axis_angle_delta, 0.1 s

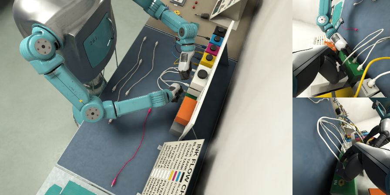R 561 20 57, 51 17 -84, 0 98 20, 0, tips 18 36 106, 19 56 108, 7 43 66. L 560 99 146, 51 0 -86, 0 100 -1, 0, tips 17 -37 105, 19 -56 108, 6 -44 67. Base. Camera 567 -534 1088, -14 41 -90, 90 43 6

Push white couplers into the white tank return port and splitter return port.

right position: -2.1 -0.1 1.7; rotation: 0.37 0.25 -0.89 1.1; gripper: 1.2; thumb: 0.0 -1.0 0.2; index: -0.1 1.1 0.0; middle: 0.0 0.0 0.8
left position: -2.2 0.0 0.9; rotation: -0.37 -0.25 0.89 1.1; gripper: 1.2; thumb: 0.1 1.0 0.3; index: -0.1 -1.1 0.0; middle: 0.0 0.0 0.6
base: 0.0 0.0 0.0
